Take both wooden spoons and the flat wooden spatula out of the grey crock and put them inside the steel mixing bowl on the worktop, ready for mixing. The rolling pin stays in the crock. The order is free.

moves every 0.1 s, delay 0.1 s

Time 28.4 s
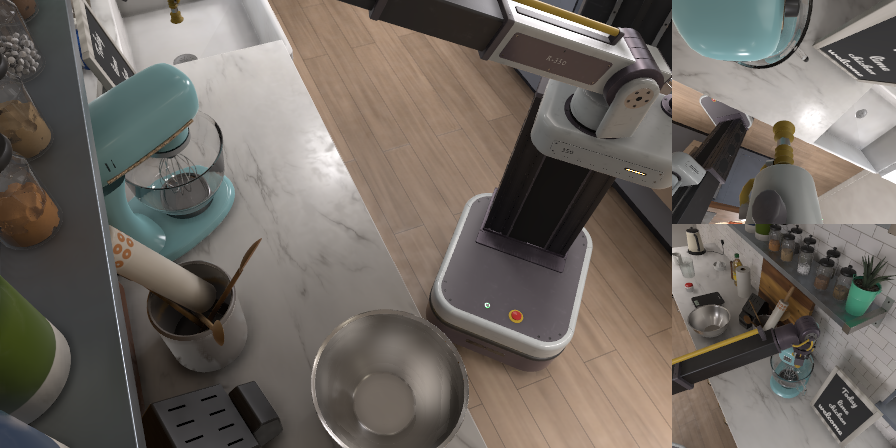C556 R423663475500600500409500541040e446623476

hold
R507504495502499501500
R518511487505498503500
R531517478509498504500
R539520472511498504500
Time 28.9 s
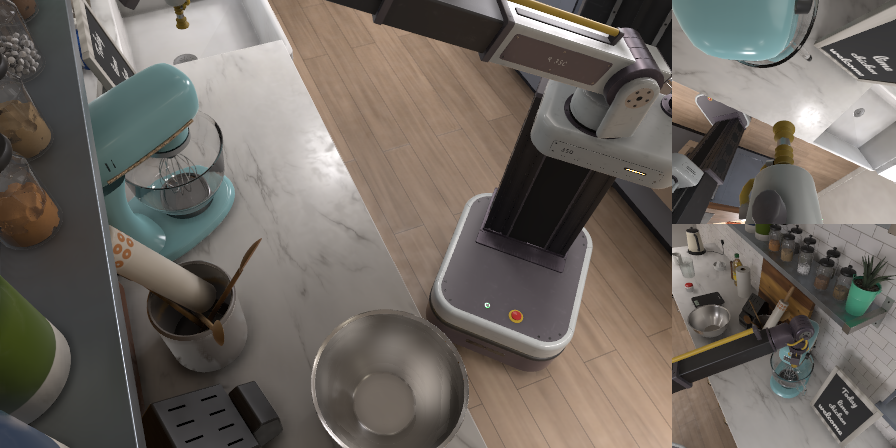C556 R427665472498600504408496539040e450625473

R542521468512498504500
R542522465513499503500
R536521463514500503500
R528521461514501504500
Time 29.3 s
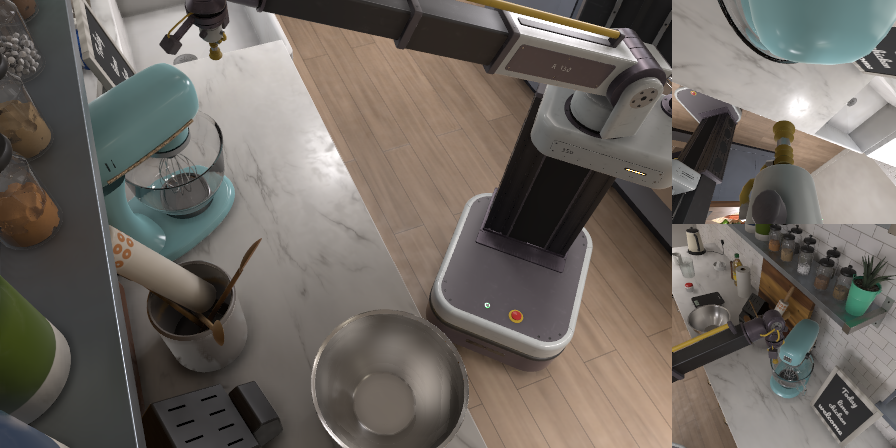C556 R443674460493598521408485536040e468634456

R519521460514501508500
R513521460514501511500
R513521460513500513500
R517520460512500513500
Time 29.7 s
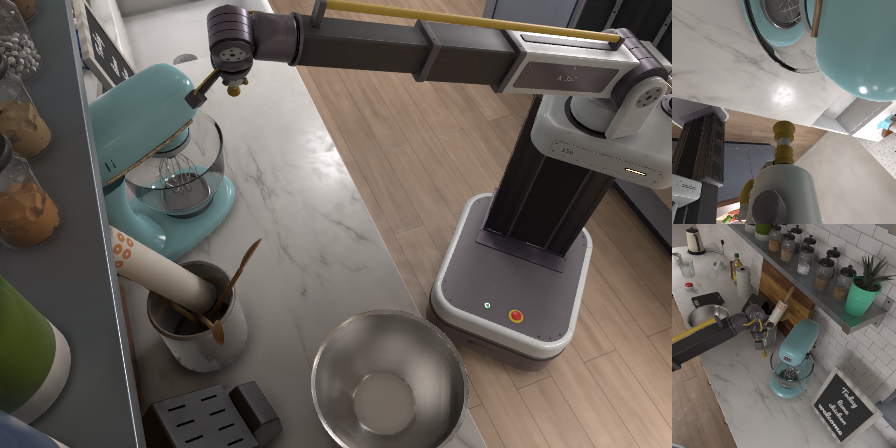C556 R450682445482590539411468533040e480644435

R523518461511500514500
R526518461511500515500
R526517461510499515500
R526516461510499515500
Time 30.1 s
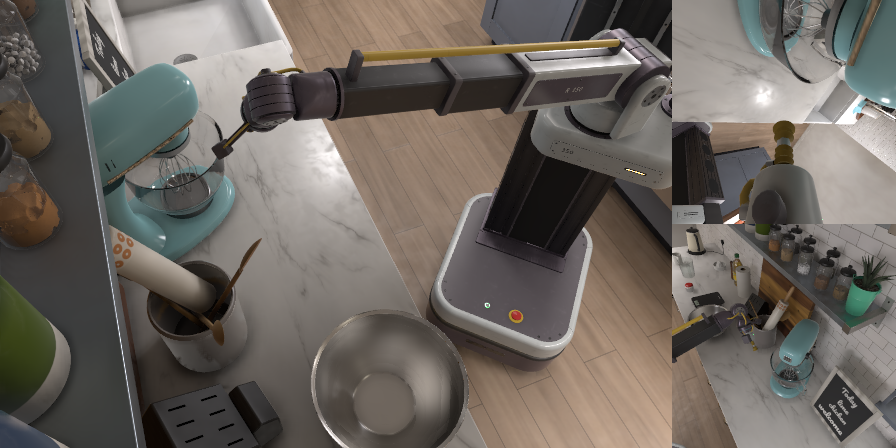C556 R459689429466578552419447527040e496656417

R525515461510499515500
R524516459510499515500
R522516457510500516500
R520515455510500516500
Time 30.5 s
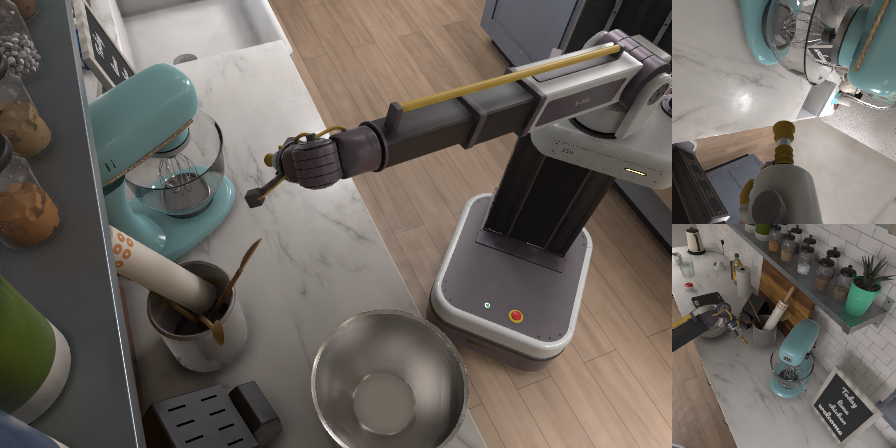C556 R469695414450562561432429517040e512668400

R517514453510500516500
R513514451510500517500
R508511449510501517500
R504508447511501518500
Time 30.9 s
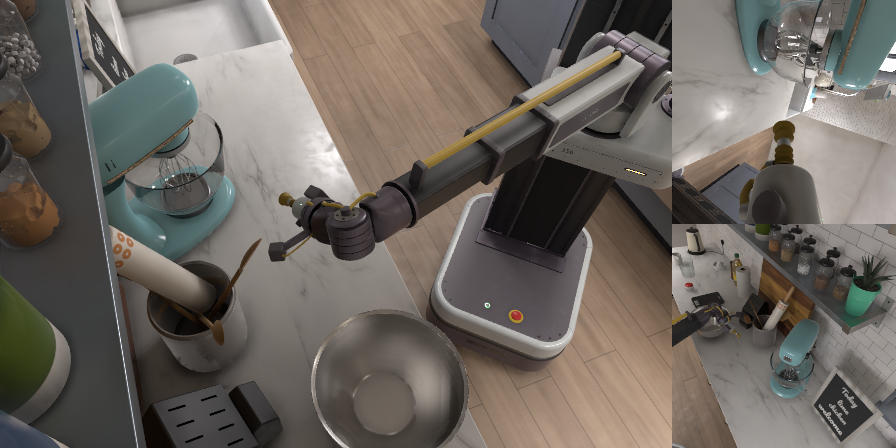C556 R475701395439541568450414507040e523682381

R501505446511501518500
R498502446510501518500
R495498446510501518500
R492495446510501518500
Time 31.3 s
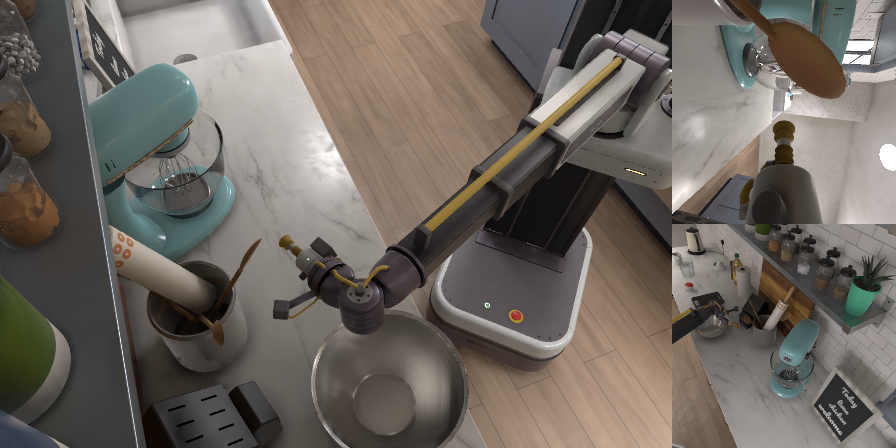C556 R476702374433515573472404494040e526694360

R491494449509501517500
R491494455507501515500
R494495467505500510500
R497496482503500505500
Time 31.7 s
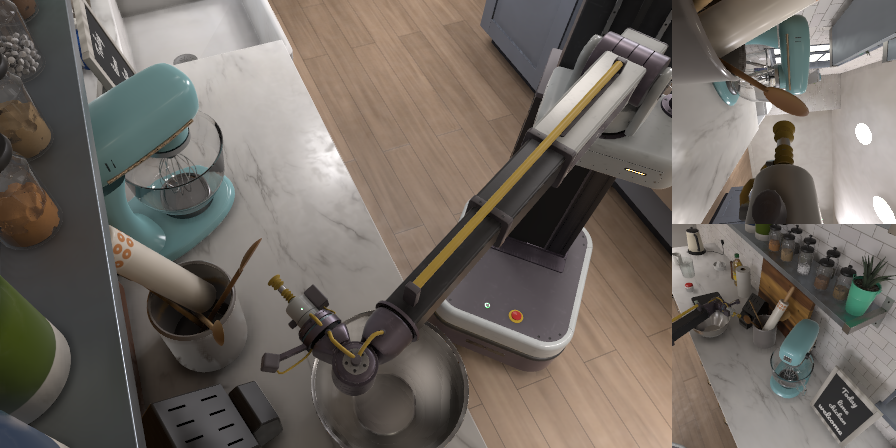C556 R472700355433492574494402484040e522703340

R499498495501500502500
hold
hold
hold
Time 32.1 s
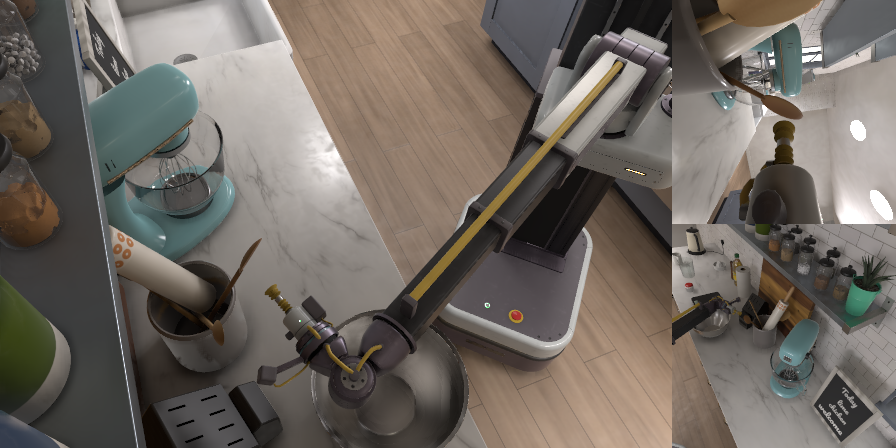C556 R472700352434489574497402482040e521704335

R495500511500500500460
R489500521501501500500
R485500528
R485501527
R487500521
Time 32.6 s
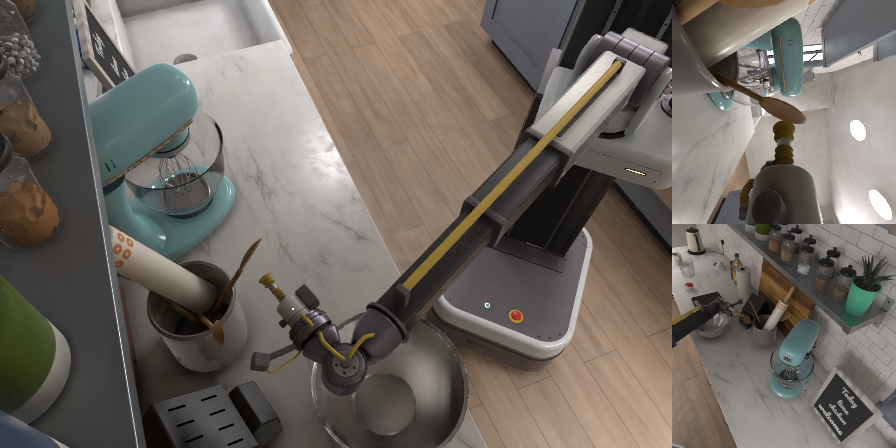C556 R469700359434488574496402481000e517705341

R489499516
R492498510
R493499508
R494499507
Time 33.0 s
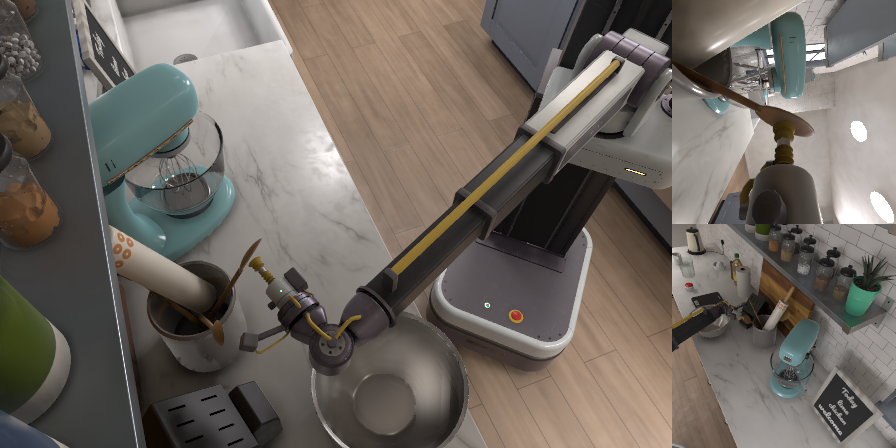C556 R464699365434488574496402481000e514705347

R495499505
R497499503
hold
hold
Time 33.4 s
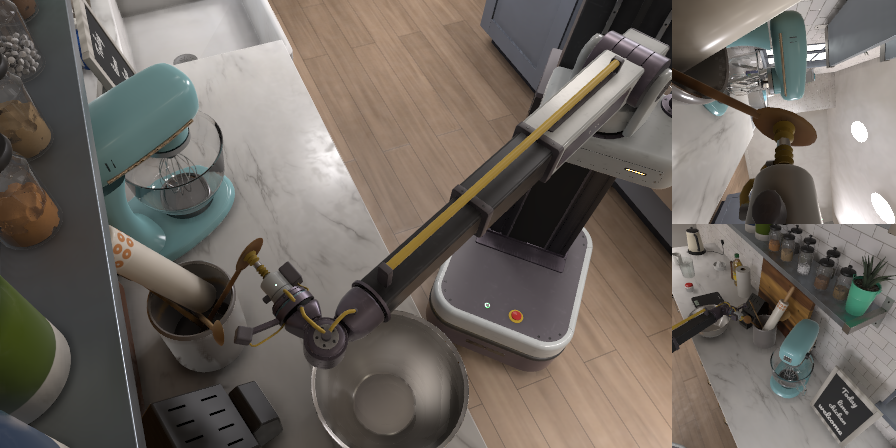C556 R462699367434488574496402481000e512704349

R506494501500501500500
R512488502
R516480505
R517475508
